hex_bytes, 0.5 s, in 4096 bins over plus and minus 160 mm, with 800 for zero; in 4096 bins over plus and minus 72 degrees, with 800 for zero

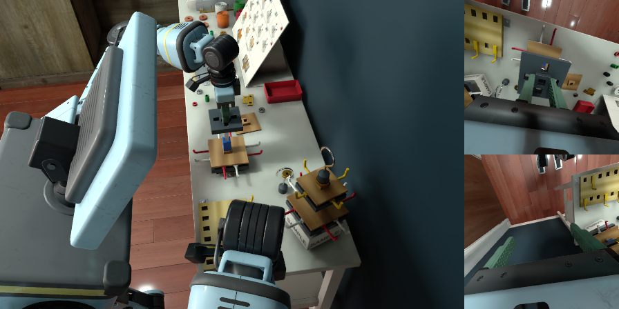R 13 655 266, 0 100 0, -13 0 99, 110. L -47 778 841, 0 100 0, -14 0 99, 27. Base. Camera 1837, -3 75 66, 100 3 0

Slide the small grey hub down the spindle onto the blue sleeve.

8008008008008008000008007FE89E7FB7F3809FFF800800800
